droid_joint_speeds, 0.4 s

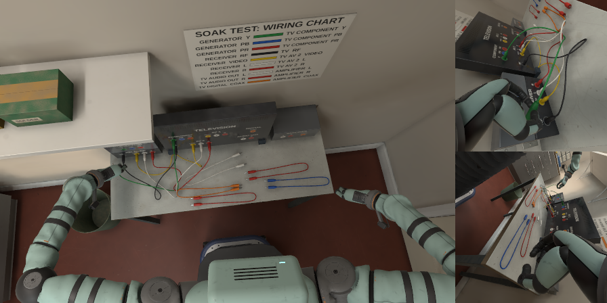R joints 67 126 -95 129 165 -25 -116, 344 -404 125, 39 -12 -91, 29 96 0, 8, tips 15 24 90, 15 54 92, 5 36 62. L joints 60 98 -72 98 142 -33 -78, 516 427 116, 37 16 -91, -40 92 0, 2, tips 15 -29 91, 15 -49 92, 6 -38 53. Torso joints 200. Base. Camera 225 44 1218, 28 -3 -96, -11 -99 0

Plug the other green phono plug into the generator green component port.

[0.00, 0.03, 0.03, 0.01, 0.00, -0.02, 0.02, 0.90, 0.000, 0.000, 0.000, 0.000, 0.000, 0.000, 0.000, 0.000, 0.000, 0.13, -0.24, 0.03, -0.41, 0.53, -0.74, -0.52, 1.00, 0.000, -0.001, -0.002, 0.000, 0.000, -0.002, 0.000, 0.000, 0.000, -0.008, 0.000, 0.000, 0.000]
